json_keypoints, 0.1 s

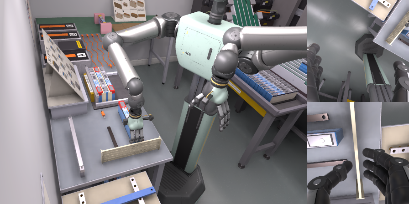R 493 -54 146, 1 4 -100, 44 90 4, 18, tips 0 -19 145, 23 17 146, 0 17 147, -23 17 147. L 423 248 466, 0 0 -100, 0 -100 0, 126, tips 0 76 145, 23 -74 147, 0 -74 147, -23 -74 147. Base. Camera 1116 483 1039, -64 -46 -62, -66 75 12
{"right": {"points": [491.9, -58.6, 265.9, 484.8, -71.1, 145.3, 501.4, -36.9, 146.7], "thumb": [0.0, -18.9, 145.0], "index": [23.0, 17.3, 146.5], "middle": [0.0, 16.9, 146.7], "ring": [-23.0, 16.8, 146.7]}, "left": {"points": [423.4, 248.1, 586.2, 423.1, 175.2, 466.1, 423.2, 321.3, 466.3], "thumb": [0.0, 75.7, 144.9], "index": [23.0, -74.1, 146.5], "middle": [0.0, -74.1, 146.5], "ring": [-23.0, -74.1, 146.5]}, "base": [0.0, 0.0, 0.000]}

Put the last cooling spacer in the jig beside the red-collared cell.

{"right": {"points": [492.6, -57.9, 250.8, 486.2, -70.1, 130.1, 502.9, -35.7, 131.7], "thumb": [0.0, -18.7, 145.3], "index": [23.0, 17.9, 146.4], "middle": [0.0, 17.0, 146.6], "ring": [-23.0, 16.8, 146.6]}, "left": {"points": [423.4, 248.4, 586.2, 423.1, 175.3, 466.2, 423.2, 321.4, 466.2]}}
